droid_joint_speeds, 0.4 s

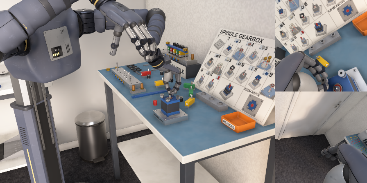R joints 99 43 -67 103 -109 97 -126, 559 -183 383, 0 0 -100, 100 0 0, 96, tips 15 -12 123, 21 106 124, 4 106 125, -13 107 122, -28 104 102. L joints 89 42 -103 115 57 -103 135, 496 227 110, 0 -1 -100, -49 -87 1, 7, tips 15 -35 124, 24 -57 125, 6 -57 125, -10 -43 56, -22 -41 51. Torso joints 745. Base. Camera 939 -806 575, -47 80 -38, 87 49 -5

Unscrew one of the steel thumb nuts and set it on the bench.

[-0.01, 0.00, 0.00, 0.01, -0.01, 0.00, 0.00, 0.00, 0.000, 0.000, 0.000, 0.000, 0.000, 0.000, 0.000, 0.000, 0.000, 0.000, 0.000, 0.000, 0.000, 0.000, 0.000, 0.19, -0.22, -0.21, -0.29, 0.52, -0.07, 0.65, 1.00, 0.000, 0.000, 0.000, 0.000, 0.000, 0.000, 0.000, 0.000, 0.000, 0.000, 0.000, 0.000, 0.000, 0.000, 0.000, 0.004, 0.000, 0.000, 0.000]
